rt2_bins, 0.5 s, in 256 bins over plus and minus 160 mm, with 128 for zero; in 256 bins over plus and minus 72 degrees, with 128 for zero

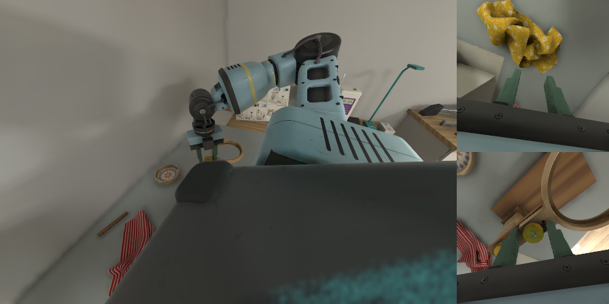R 323 -444 216, 0 -1 -100, -76 -65 0, 42. L 391 267 217, 1 0 -100, 99 16 0, 38. Base. Head -70 40. Camera 114 -80 598, 26 -72 -65, -94 -34 0

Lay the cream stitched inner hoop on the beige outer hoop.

0 136 123 145 128 128 132 157 128 128 128 128 128 128 166 128 128 128 128 128
